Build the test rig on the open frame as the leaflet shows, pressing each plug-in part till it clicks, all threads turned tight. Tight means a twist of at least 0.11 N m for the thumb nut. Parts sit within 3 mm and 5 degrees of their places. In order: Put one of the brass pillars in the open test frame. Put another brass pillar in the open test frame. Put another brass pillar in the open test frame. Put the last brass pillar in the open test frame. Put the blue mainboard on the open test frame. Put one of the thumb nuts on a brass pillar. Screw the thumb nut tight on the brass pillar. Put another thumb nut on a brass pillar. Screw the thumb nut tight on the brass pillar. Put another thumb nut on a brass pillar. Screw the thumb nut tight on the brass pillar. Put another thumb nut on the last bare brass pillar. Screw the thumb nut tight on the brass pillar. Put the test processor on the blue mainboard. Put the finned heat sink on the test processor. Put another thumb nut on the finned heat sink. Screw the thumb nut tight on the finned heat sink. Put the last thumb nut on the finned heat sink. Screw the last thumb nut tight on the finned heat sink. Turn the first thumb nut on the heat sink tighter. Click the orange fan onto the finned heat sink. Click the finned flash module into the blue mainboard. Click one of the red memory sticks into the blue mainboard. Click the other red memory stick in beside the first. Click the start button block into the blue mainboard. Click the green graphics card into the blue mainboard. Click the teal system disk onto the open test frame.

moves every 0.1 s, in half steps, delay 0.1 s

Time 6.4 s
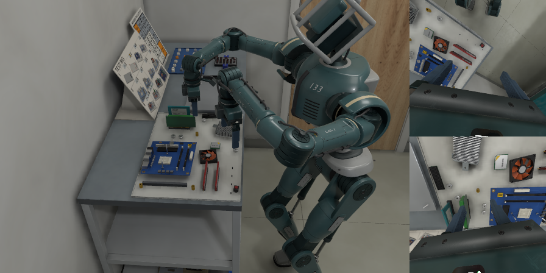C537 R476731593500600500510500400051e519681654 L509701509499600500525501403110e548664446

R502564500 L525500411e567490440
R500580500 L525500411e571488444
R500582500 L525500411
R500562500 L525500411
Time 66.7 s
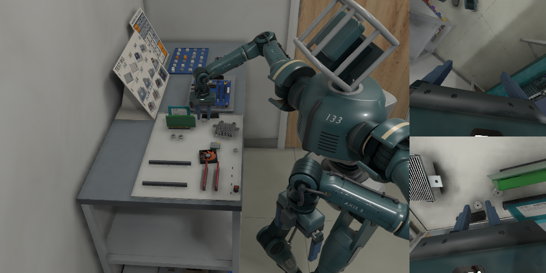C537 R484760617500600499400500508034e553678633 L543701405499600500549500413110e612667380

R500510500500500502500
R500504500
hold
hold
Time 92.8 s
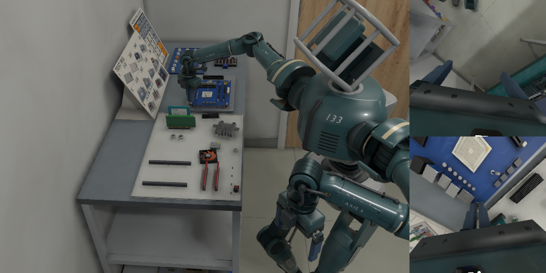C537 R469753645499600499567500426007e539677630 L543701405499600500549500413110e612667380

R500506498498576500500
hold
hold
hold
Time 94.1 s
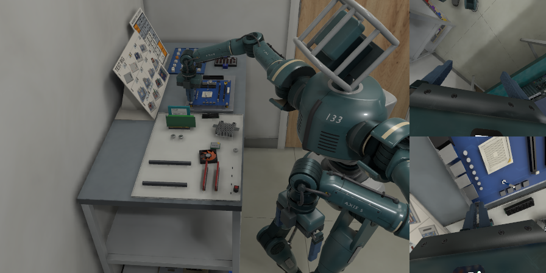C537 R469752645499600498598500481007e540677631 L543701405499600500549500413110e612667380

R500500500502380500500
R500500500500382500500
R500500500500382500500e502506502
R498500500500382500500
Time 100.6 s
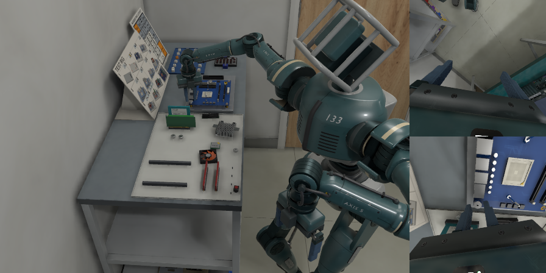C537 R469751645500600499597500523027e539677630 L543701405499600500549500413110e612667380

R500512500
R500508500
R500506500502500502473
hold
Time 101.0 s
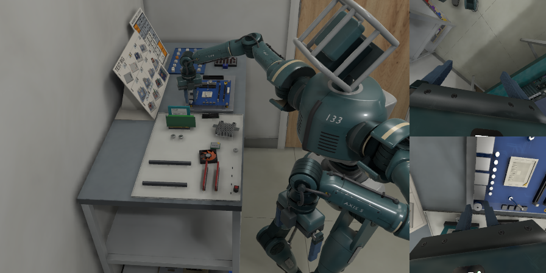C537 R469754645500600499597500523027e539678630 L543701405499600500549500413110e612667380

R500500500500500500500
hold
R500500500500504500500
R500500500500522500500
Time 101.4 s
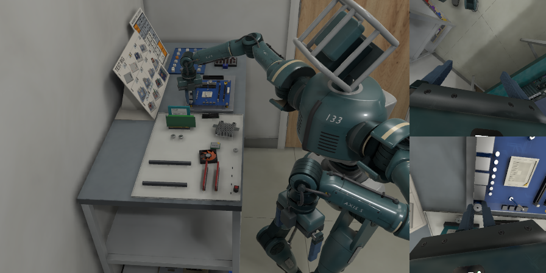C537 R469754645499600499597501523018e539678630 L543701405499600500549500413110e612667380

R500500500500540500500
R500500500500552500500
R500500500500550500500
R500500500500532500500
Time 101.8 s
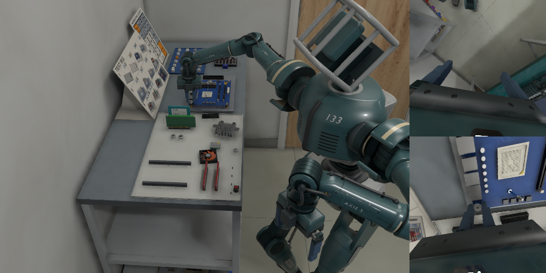C537 R469754645500600499600500494018e539677630 L543701405499600500549500413110e612667380

hold
hold
R500500500500502500510
R500500500500502500508
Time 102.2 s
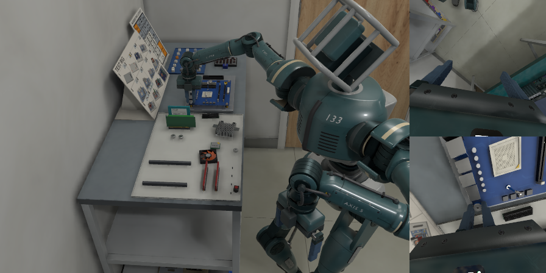C537 R469754645500600499599500485018e539677630 L543701405499600500549500413110e612667380

hold
hold
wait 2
R500488500
R500474498500500500508
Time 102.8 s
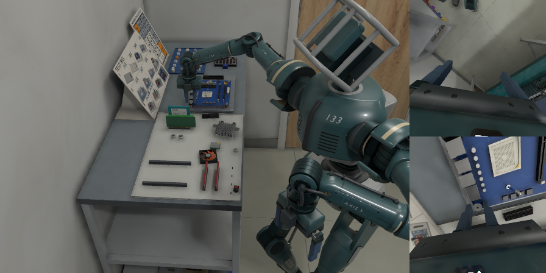C537 R469754645500600499599500485025e539677630 L543701405499600500549500413110e612667380

R500458492
R501448484e518498505
R504454464e518498505
R507470442e518496505
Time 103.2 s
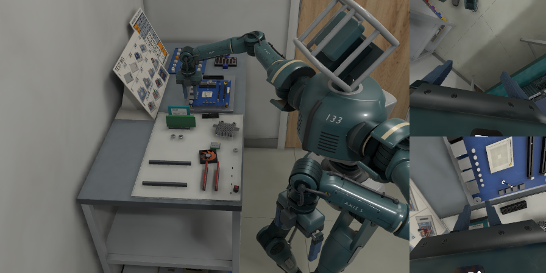C537 R469746644500600500599500485033e541676631 L543701405499600500549500413110e612667380

R510486415e514496503
R509496399498498500500e506496502
R509502403e500500500
R508502417e498502500
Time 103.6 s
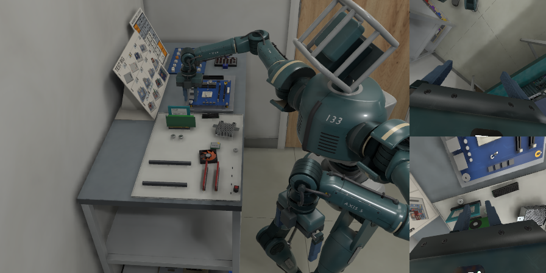C537 R470742630500600500599500485033e544675632 L543701405499600500549500413110e612668380

R507508440
R504518462
R501538482
R500550494
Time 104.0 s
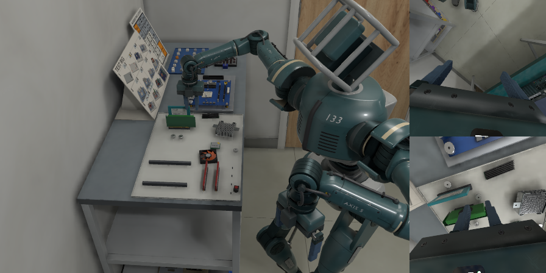C537 R472744614500600499599500485033e544675632 L543701405499600500549500413110e612667380

R500546500
R502532502
R502516500
R500506500
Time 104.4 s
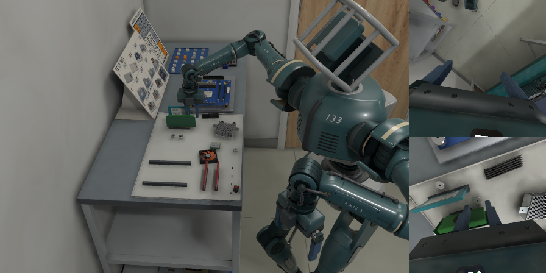C537 R472753613500600499599500485033e541675631 L543701405499600500549500413110e612667380

hold
R500502500
hold
hold
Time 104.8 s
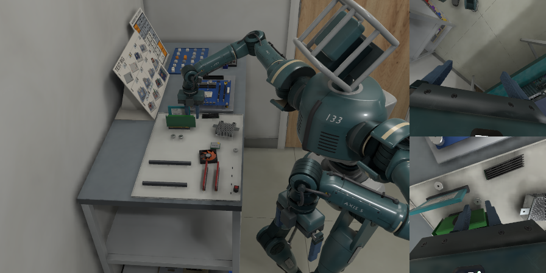C537 R472754613500600499599500485033e541675631 L543701405499600500549500413110e612667380

hold
R500506500
R500514500
R498526500
R498532500
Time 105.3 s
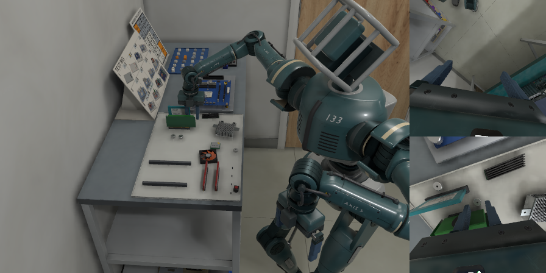C537 R472755613500600499599500485033e541675631 L543701405499600500549500413110e612667380

R500528500
R502518500
R500510500
R500506500
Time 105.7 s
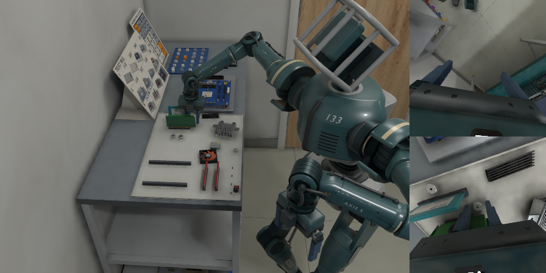C537 R472761613500600499599500485033e539676630 L543701405499600500549500413110e612667380

hold
hold
R500500500500500500466
hold
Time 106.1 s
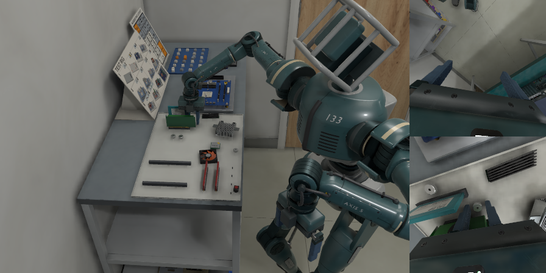C537 R472762613500600499599500485033e538676630 L543701405499600500549500413110e612667380

hold
hold
hold
hold
R500488500
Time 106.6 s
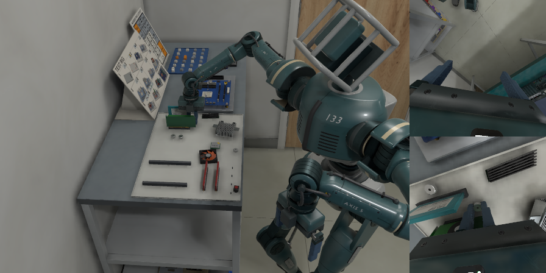C537 R472762613500600499599500485017e538676630 L543701405499600500549500413110e612667380

R500476500
R500454500
R500436500e522502507
R500430500
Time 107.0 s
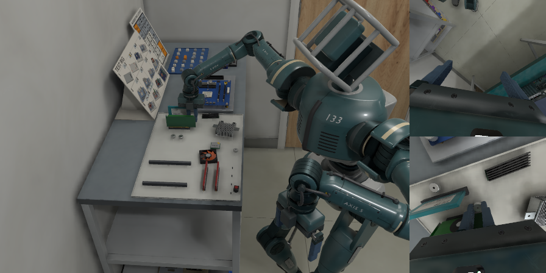C537 R472756613500600499599500485017e540675631 L543701405499600500549500413110e612667380

R500438500500498500500
R508460506500492498500
R519478515500482498500
R536492528500468500500
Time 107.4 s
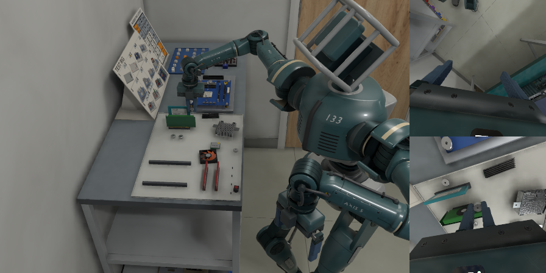C537 R472744613500600499599500488017e544675632 L543701405499600500549500413110e612667380

R552498539500452500500
R571500552500436500500e581492510
R585500564500422500500e592492505
R594500569500414500500e600496501
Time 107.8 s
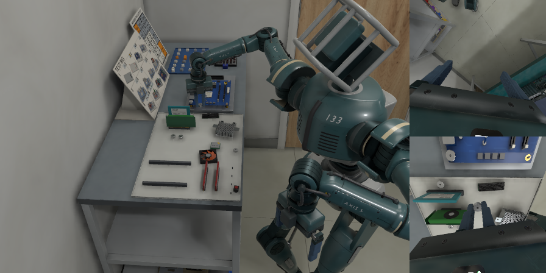C537 R483743621500600499598500522017e556673633 L543701405499600500549500413110e612667380

R594500569500414500500
R583502560500422500500
R573506552500432498500e563500489
R554516537500448498500
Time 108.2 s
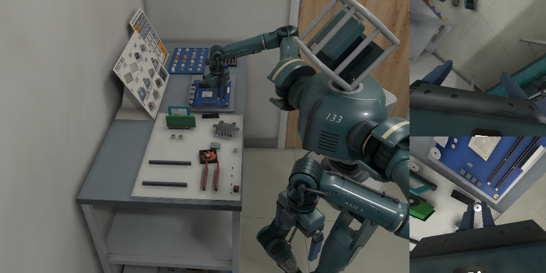C537 R502743635499600499568501573017e576671632 L543701405499600500549500413110e612667380

R537528526500464498500
R519530515500480500500
R506526506
R502516502
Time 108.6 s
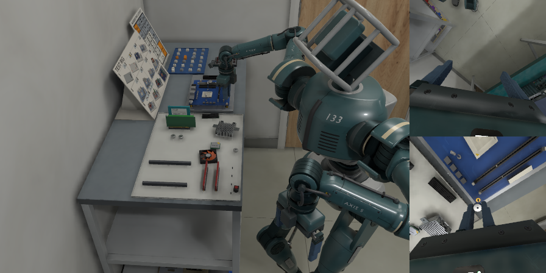C537 R511747641500600499546501589017e582673631 L543701405499600500549500413110e612667380

R500506500
hold
hold
hold
R500506500
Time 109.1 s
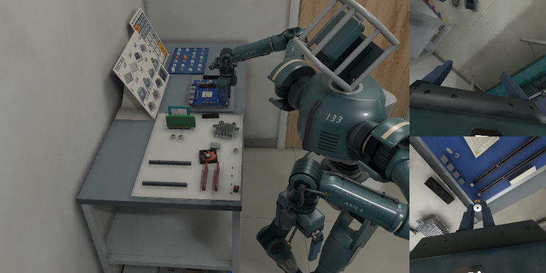C537 R511750641500600499545501589017e582673631 L543701405499600500549500413110e612667380

R500510500
R500510500
R500510500
R500510500
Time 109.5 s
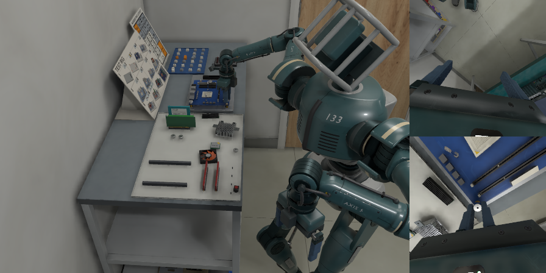C537 R511752641500600499545501589017e582674631 L543701405499600500549500413110e612667380

R500508500
R500508500
R500510500
hold
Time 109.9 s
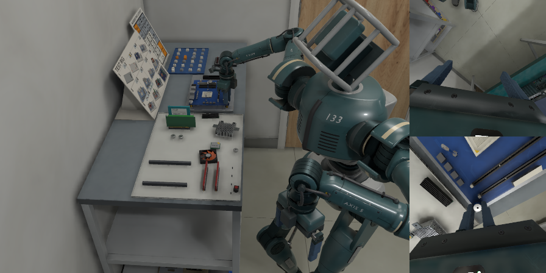C537 R511754641500600499545501589017e581674631 L543701405499600500549500413110e612667380

hold
R500504500
hold
R500504500500498500510
R500504500500498500508
R500502500500500500500
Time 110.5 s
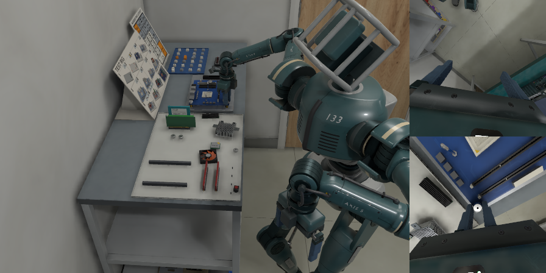C537 R511755641500600499544501590025e581674631 L543701405499600500549500413110e612667380

hold
hold
hold
R500494500
R500486500e506502498
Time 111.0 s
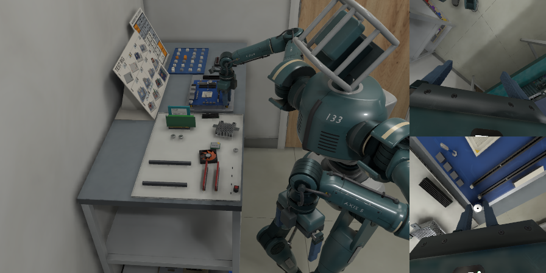C537 R511755641500600499544501590025e581674631 L543701405499600500549500413110e612667380

R500482500
R498484500
R498490500
hold
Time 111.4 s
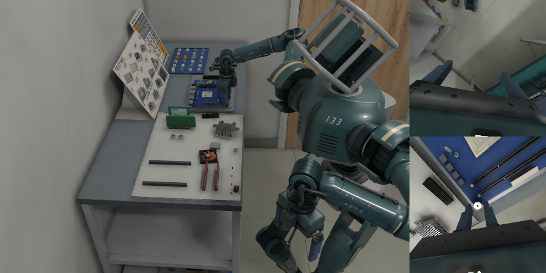C537 R511752641500600499544501590025e582674631 L543701405499600500550500413110e612668380

R500500500
hold
R500500500500492500483
R500500500500452500500
R500500500500408500500e502504500
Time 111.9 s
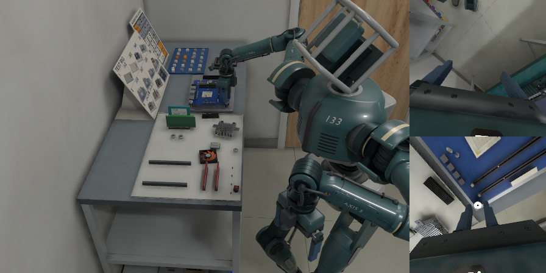C537 R511751641500600499542501591025e582674631 L543701405499600500549500413110e612668380

R500500500500384500500
R500500500500380500500e502506500
R500500500500380500500
R500500500500380500500e502506500
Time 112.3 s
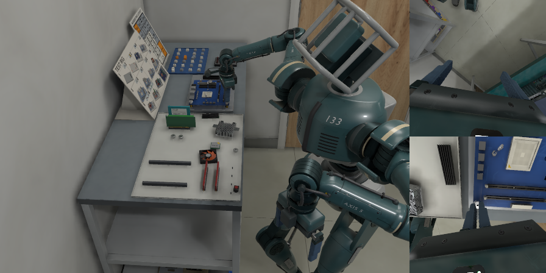C537 R511751641500600499479501598007e582674631 L543701405499600500549500413110e612668380

R500500500500380500500
R500500500500382500500e502504500
R500500500500382500500
R500500500500380500500e502504500
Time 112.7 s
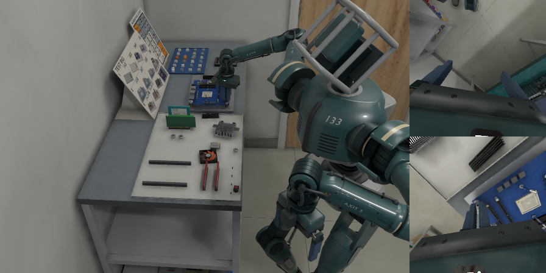C537 R511751641499600499412500547007e582675631 L543701405499600500549500413110e612668380

R500500500500380498500
R500500500500380498500e502504500
R500500500500380500500
R500502500500388500500e504506500
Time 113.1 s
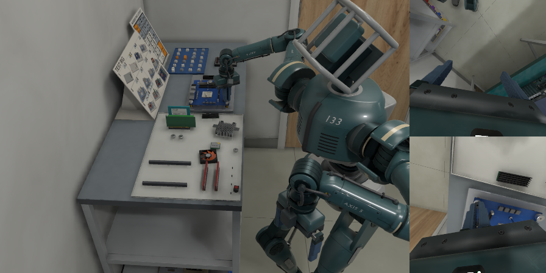C537 R511751641500600499412499452007e582675631 L543701405499600500549500413110e612668380

R500506500500430500500
R500512500500482500500
R500510500500546500500
R500506500500594500500e500500500
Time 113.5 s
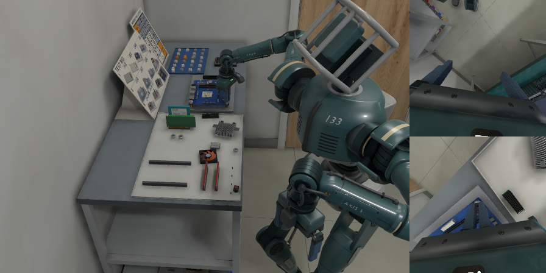C537 R511752641499600499447499415007e582676631 L543701405499600500549500413110e612668380

R500506500500620500500
R500506500500624500500e502502500
R500506500500624500500
R500506500498626500500e502502500
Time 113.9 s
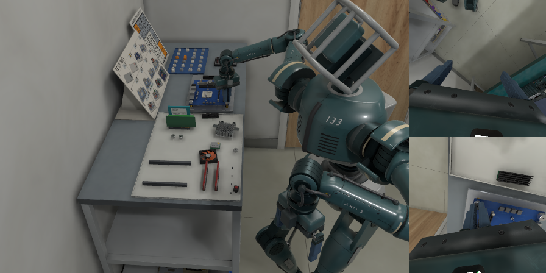C537 R511752641499600499403499475007e582676631 L543701405499600500549500413110e612668380

R500506500498626500500e502504500
R500506500500624500500
R500506500500624500500e500498500
R500506500500626500500e502504500
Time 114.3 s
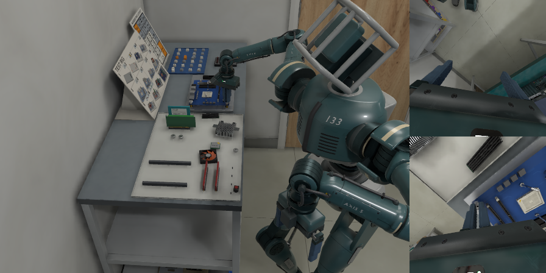C537 R511752641499600499414500551007e582675631 L543701405499600500549500413110e612668380

R500506500500626500500
R500506500500626500500e500498500
R500506500500624500500
R500506500500624500500e500500500
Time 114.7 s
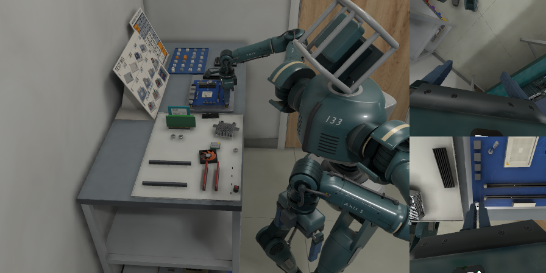C537 R511752641499600499498501600007e582675631 L543701405499600500549500413110e612668380

R500506500500626500500
R500506500500626500500e502500500
R500506500500624500500
R500506500500624500500e500500500
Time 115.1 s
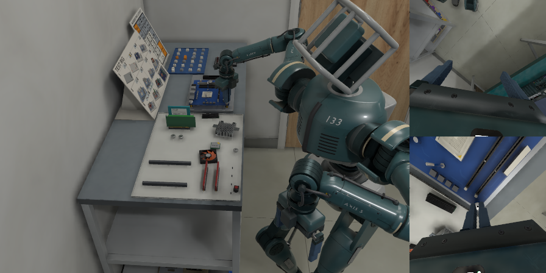C537 R511752641499600499577501564007e582674631 L543701405499600500549500413110e612668380

R500506500500624500500
R500506500498626500500e500500500
R500506500498626500500e500500500
R500506500500626500500e500500500
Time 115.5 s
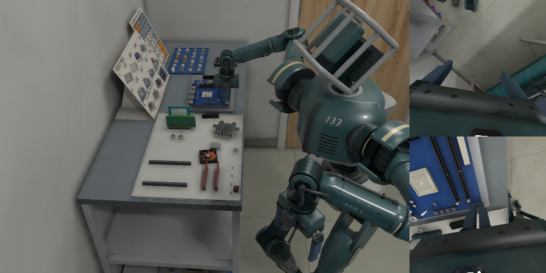C537 R511752641499600499600501491007e582674631 L543701405499600500549500413110e612668380

R500506500500624498500
R500506500500616498500e496502502
R500506500500576500500
hold
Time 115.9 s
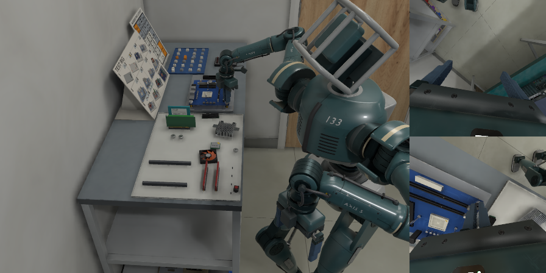C537 R511752641500600499547499412007e581674631 L543701405499600500549500413110e612668380

R500506500500506500500
hold
hold
R500500500
R500496500500494500500
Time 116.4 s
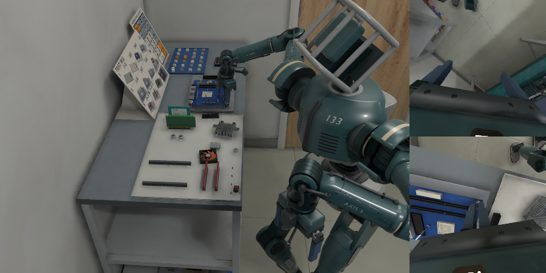C537 R511752641499600499536499407007e582674631 L543701405499600500549500413110e612668380

R500494500500452500500
R500496500500406500500e498502500
R500500500500382500500
R500500500500378500500e502506500
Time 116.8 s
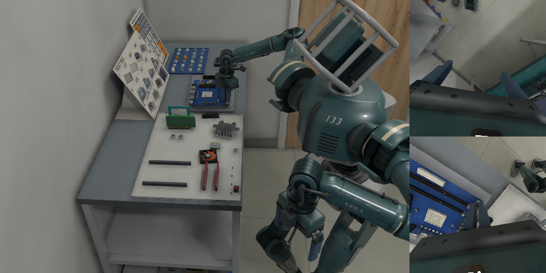C537 R511752641499600499573500432007e582673631 L543701405499600500550500413110e612668380

R500500500500378500500
R500500500500378500500e502506500
R500500500500376500500
R500500500500376500500e502506500
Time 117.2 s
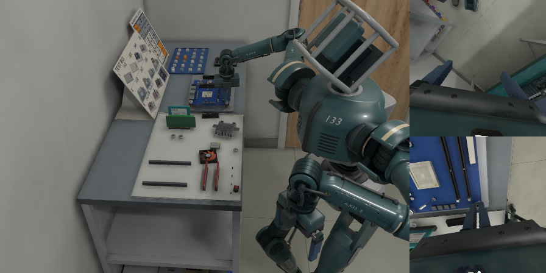C537 R511752641499600499599501514007e582674631 L543701405499600500549500413110e612668380

R500500500500376500500
R500500500500378500500e502504500
R498500500500378500500
R500502500500378500500e502504500
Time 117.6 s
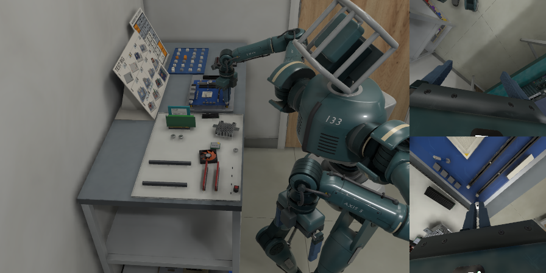C537 R511751641499600499551501586007e582675631 L543701405499600500549500413110e612668380

R500502500500378500500e502508500
R500500500500378500500
R500498500500376500500e500502500
R500500500500378500500
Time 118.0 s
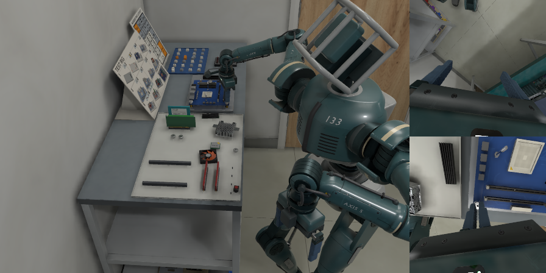C537 R511752641499600499475501597007e582675631 L543701405499600500549500413110e612668380

R500500500500378500500e502504500
R500500500500378500500
R500500500500378500500e502504500
R500500500500376500500
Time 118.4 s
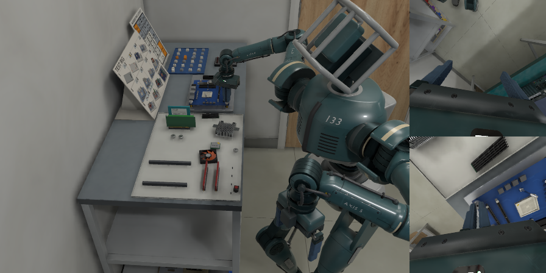C537 R511752641499600499405500530007e582676631 L543701405499600500549500413110e612668380

R500500500500378500500e502506500
R500500500500378500500
R500500500500378500500e502506500
R500502500500384500500
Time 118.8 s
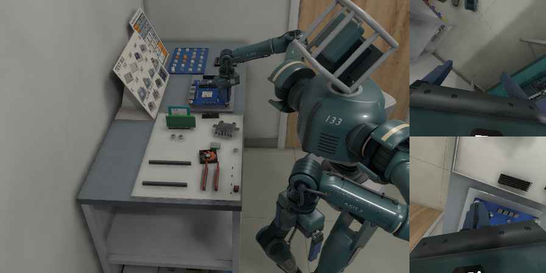C537 R511752641499600499417499444007e583676631 L543701405499600500549500413110e612668380

R500508500500426500500
R500510500500480498500
R500508500500546500500e500504500
R500506500500596500500e502506500
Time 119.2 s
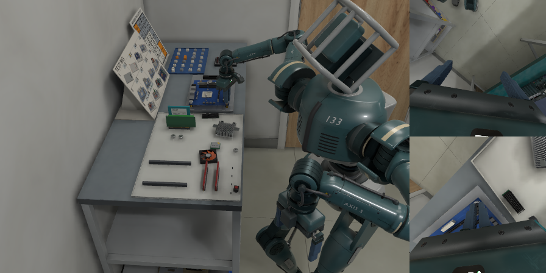C537 R511752641499600499447499415007e582676631 L543701405499600500549500413110e612668380

R500506500500620500500
R500506500500624500500e500500500
R500506500500626500500
R500506500500626500500e502502500
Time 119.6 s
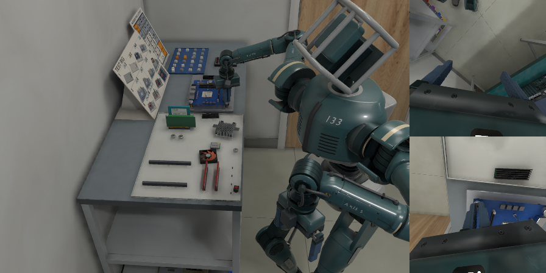C537 R511752641499600499401499487007e582676631 L543701405499600500550500413110e612668380

R500506500500626500500
R500506500498626500500e502504500
R500506500498626500500
R500506500500626500500e502504500
